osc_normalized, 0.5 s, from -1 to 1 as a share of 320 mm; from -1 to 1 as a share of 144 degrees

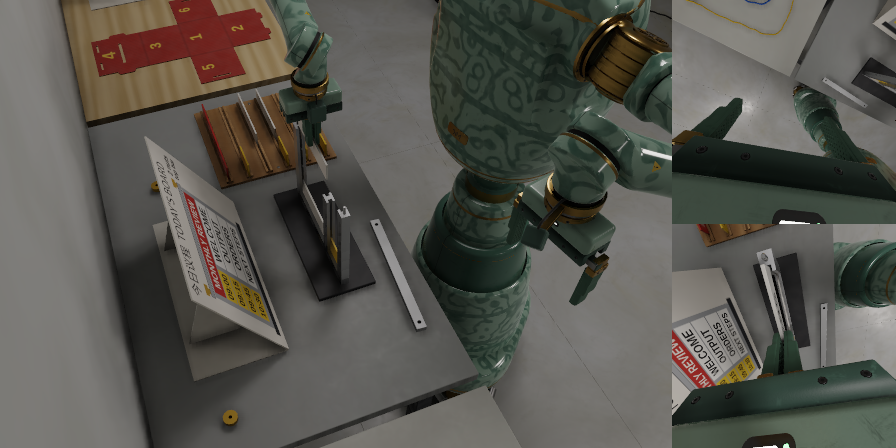R 419 -128 266, 0 0 -100, -98 21 0, 3. L 380 420 440, 0 0 -100, 0 -100 0, 110. Base. Camera 903 705 1155, -35 -54 -77, -84 55 0

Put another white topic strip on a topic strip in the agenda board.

[-0.002, -0.006, -0.106, 0.005, 0.001, 0.001, 1.00, 0.000, 0.000, 0.000, 0.000, 0.000, 0.000, -1.00, 0.000, 0.000, 0.000]
